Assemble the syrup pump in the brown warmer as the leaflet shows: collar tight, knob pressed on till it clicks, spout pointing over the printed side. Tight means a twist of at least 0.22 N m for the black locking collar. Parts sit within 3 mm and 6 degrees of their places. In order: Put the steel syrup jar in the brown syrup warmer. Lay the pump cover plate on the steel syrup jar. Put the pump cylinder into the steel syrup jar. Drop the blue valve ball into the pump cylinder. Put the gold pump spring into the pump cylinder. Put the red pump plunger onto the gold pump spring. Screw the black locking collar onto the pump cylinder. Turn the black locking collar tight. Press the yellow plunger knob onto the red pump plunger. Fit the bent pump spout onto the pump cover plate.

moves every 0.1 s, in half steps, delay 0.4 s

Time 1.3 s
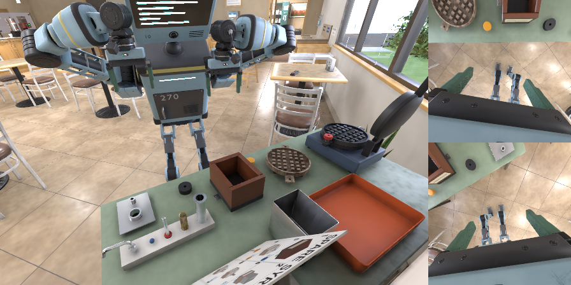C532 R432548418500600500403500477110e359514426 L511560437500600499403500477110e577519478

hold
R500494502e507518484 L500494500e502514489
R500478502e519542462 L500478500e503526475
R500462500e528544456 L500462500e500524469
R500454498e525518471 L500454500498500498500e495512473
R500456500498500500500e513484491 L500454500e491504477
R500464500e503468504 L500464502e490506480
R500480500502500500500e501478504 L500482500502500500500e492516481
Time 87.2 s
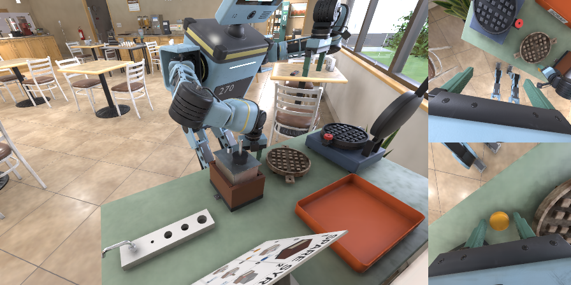C532 R539632415500600501599500513057e488544368 L605548456501600499425500434110e645526513

hold
hold
hold
hold
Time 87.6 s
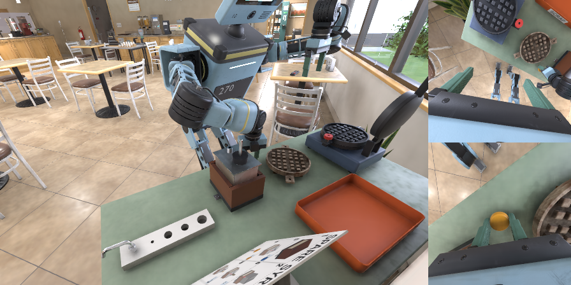C532 R539632415500600501599500513038e487544368 L605548456501600499425500434110e645526513

R500478500e500480500
R500452498e491466498
R499426494500496500500e483450497
R496408491500492500500e473440497
R494396481500488500500e461434500
R489396476500484502500e456440503
R485400466500478502500e445448503
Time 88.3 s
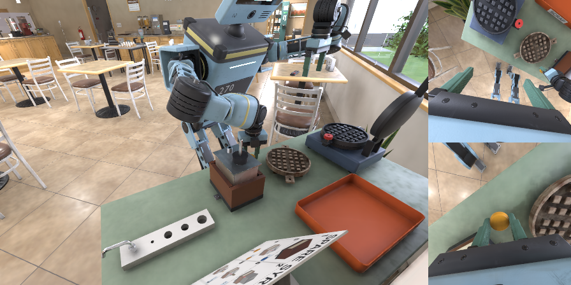C532 R539625415500600501599500513038e487540368 L605548456501600499425500434110e645525513

R481406457500472502500e440456508
R480414449500468500500e434464509
R477426445500464500500
R477436445500462500500
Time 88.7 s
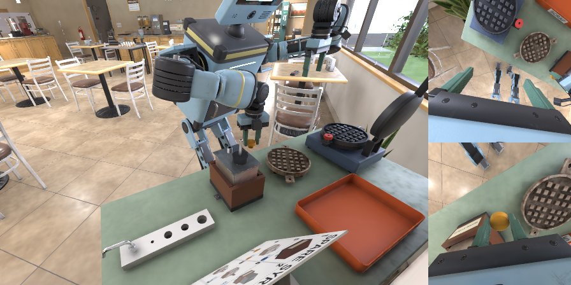C532 R537603410500600501597500524038e479527367 L605548456501600500425500434110e645526513

R476446444500464500500
R476454444500464500500
R476458444498462500500
R477462445498462500500
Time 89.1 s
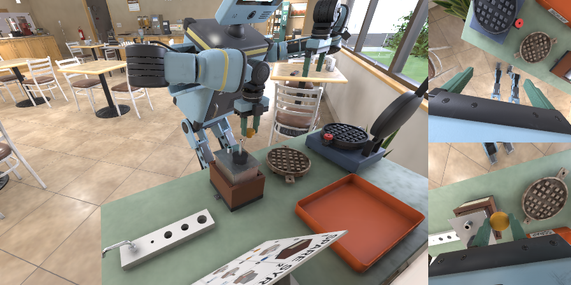C532 R533585399500600501588500547038e464520369 L605548456501600500425500434110e645526513

R477464445500464500500
R479468445500464500500e473500507
R479476447498466500500e477500507
R484492458498474500500e487502505
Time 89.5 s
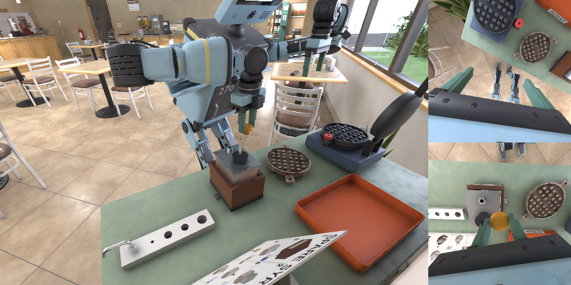C532 R528575387500600501571499570038e454520371 L605548456501600499425500434110e645526513

R489508474500482502500
R493508487500490500500
hold
hold
